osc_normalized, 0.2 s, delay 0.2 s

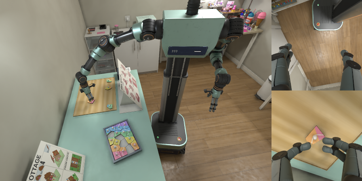R 166 -740 54, 0 0 -100, 69 72 0, 27, tips 0 -23 129, 12 21 130, -12 21 131. L 171 244 85, 0 -3 -100, -100 7 0, 126, tips 0 75 145, 12 -74 147, -12 -74 147. Base. Camera 946 -198 930, -71 -12 -69, -12 99 -5

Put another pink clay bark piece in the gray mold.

[0.000, 0.002, 0.002, 0.000, 0.000, 0.000, 0.58, 0.000, 0.000, 0.000, 0.000, 0.000, 0.000, 0.000, 0.000, 0.000, -0.001, 0.003, -0.001, 0.000, 0.000, 0.000, -1.00, 0.000, 0.000, 0.000, 0.000, 0.000, 0.000, 0.000, 0.000, 0.000, 0.000, 0.000, 0.000]
